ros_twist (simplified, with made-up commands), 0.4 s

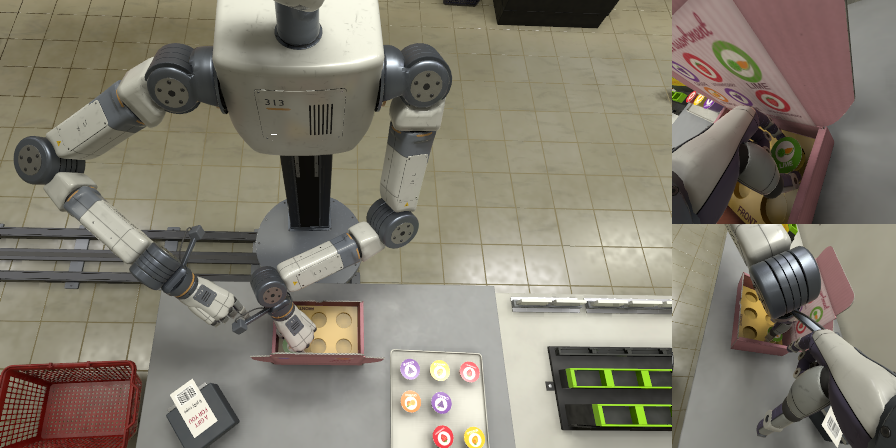R 410 -193 963, 0 0 -100, 50 87 0, 72, tips 15 -12 123, 15 106 124, 6 44 75, -10 40 66, -21 39 60. L 488 -45 838, 8 -9 -99, -73 -68 0, 29, tips 15 -17 124, 15 -77 125, 6 -45 63, -10 -43 56, -22 -42 51. Base. Camera 635 17 1987, -38 5 -92, 4 100 4

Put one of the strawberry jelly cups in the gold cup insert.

right_twist: {linear: {x: 0.000, y: 0.000, z: 0.000}, angular: {x: 0.00, y: 0.00, z: 0.00}}
right_gripper: {position: 0.072}
right_thumb: {thumb_x: 0.000, thumb_y: 0.000, thumb_z: 0.000}
right_index: {index_x: 0.000, index_y: 0.000, index_z: 0.000}
right_middle: {middle_x: 0.000, middle_y: 0.000, middle_z: 0.000}
right_ring: {ring_x: 0.000, ring_y: 0.000, ring_z: 0.000}
right_little: {little_x: 0.000, little_y: 0.000, little_z: 0.000}
left_twist: {linear: {x: 0.000, y: 0.000, z: 0.000}, angular: {x: 0.00, y: 0.00, z: 0.00}}
left_gripper: {position: 0.038}
left_thumb: {thumb_x: 0.000, thumb_y: 0.007, thumb_z: 0.000}
left_index: {index_x: 0.000, index_y: -0.005, index_z: 0.000}
left_middle: {middle_x: 0.000, middle_y: 0.004, middle_z: 0.024}
left_ring: {ring_x: 0.001, ring_y: 0.005, ring_z: 0.015}
left_little: {little_x: 0.002, little_y: 0.007, little_z: 0.016}
cmd_vel: {linear: {x: 0.000, y: 0.000}, angular: {z: 0.000}}
